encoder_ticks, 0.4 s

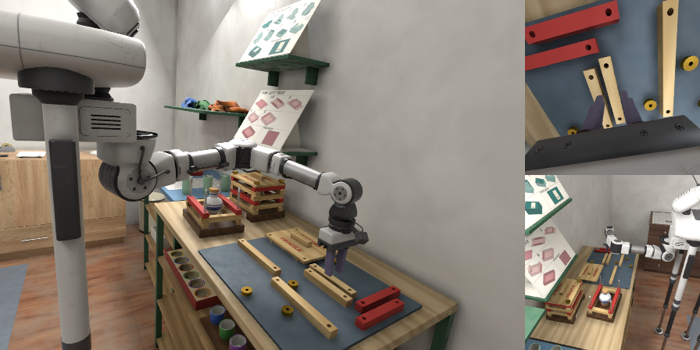R joints -16 97 97 93 83 83 14, 714 -272 83, 0 0 -100, -100 0 0, 30. Torso joints 645. Base. Camera 116 -753 490, 55 80 -21, 83 -55 9
1864,3157,3152,3105,2990,2989,2210,30,645,0,0,2048

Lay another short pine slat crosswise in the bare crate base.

1864,3147,3160,3105,3000,2979,2209,30,645,0,0,2048
